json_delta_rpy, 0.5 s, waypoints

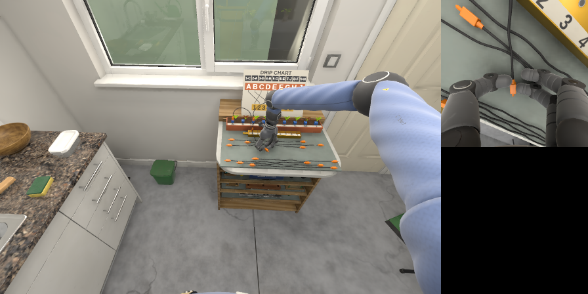R 936 -258 855, 1 0 -100, 51 -86 0, 10, tips 0 -16 159, 15 21 159, -15 13 160. Base. Camera 139 -4 1712, 68 2 -73, 2 -100 0

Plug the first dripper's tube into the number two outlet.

{"arm": {"position": {"x": -0.3, "y": 0.9, "z": 15.4}, "rotation": {"roll": -0.4, "pitch": 0.3, "yaw": 0.1}, "grip": 0.00, "thumb": {"thumb_x": 0.0, "thumb_y": 9.0, "thumb_z": -5.2}, "index": {"index_x": 0.0, "index_y": -10.1, "index_z": -2.4}, "middle": {"middle_x": 0.0, "middle_y": -8.4, "middle_z": -4.1}}}
